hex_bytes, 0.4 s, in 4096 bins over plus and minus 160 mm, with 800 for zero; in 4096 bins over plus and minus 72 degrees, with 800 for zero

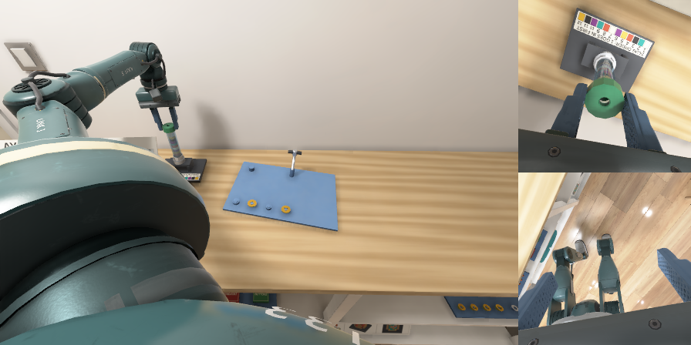R 377 160 19, 0 100 0, 69 0 -72, 110. L -300 357 629, 0 100 -1, -99 0 -13, 39. Base. Head 46 42. Camera 556, 0 67 74, 100 0 0

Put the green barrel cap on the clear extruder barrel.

80080080080080080000080B8018028017F4805835800800800800800
